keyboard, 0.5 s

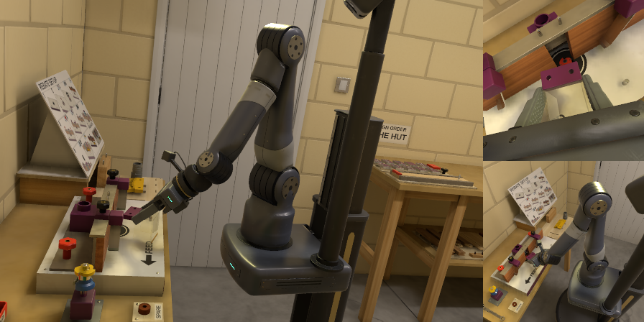R -184 440 999, -73 68 6, 9 0 100, 57. Base. Camera 542, 4 26 96, 99 -15 0

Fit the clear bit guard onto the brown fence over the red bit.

> a25 r50 w10 q9 x10
